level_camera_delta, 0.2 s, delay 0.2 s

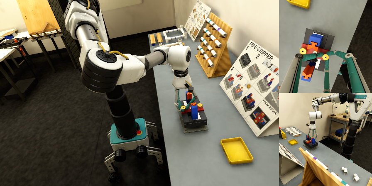R 99 644 683, 0 100 1, -97 0 23, 17, tips 0 -14 198, 14 2 198, -10 13 199. Base. Camera 740, -12 59 80, 98 19 0

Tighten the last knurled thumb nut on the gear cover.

R500499501500501500512t500524490i462497484m525465482 B500500500
